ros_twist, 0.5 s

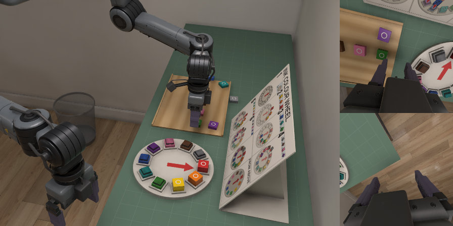R 349 -259 957, 0 0 -100, 0 -100 0, 94. L 359 291 867, 0 0 -100, 36 -93 0, 46. Base. Camera 790 -589 1641, -41 68 -61, 85 53 2

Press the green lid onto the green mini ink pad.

right_twist: {linear: {x: 0.000, y: 0.000, z: 0.000}, angular: {x: 0.00, y: 0.00, z: 0.00}}
right_gripper: {position: 0.094}
left_twist: {linear: {x: -0.028, y: 0.080, z: -0.019}, angular: {x: 0.00, y: 0.00, z: -0.14}}
left_gripper: {position: 0.046}
cmd_vel: {linear: {x: 0.000, y: 0.000}, angular: {z: 0.000}}
